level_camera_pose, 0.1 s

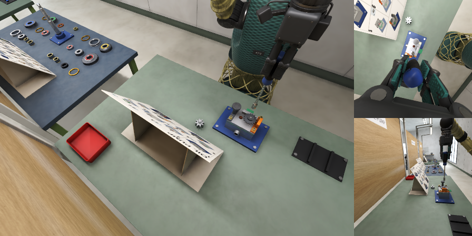R 234 324 347, 0 100 -1, 55 1 84, 31. Base. Camera 674, -7 85 52, 100 8 0
R558581337500600499555501584031 B500500500

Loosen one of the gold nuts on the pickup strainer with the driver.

R556581337500600500584501554000
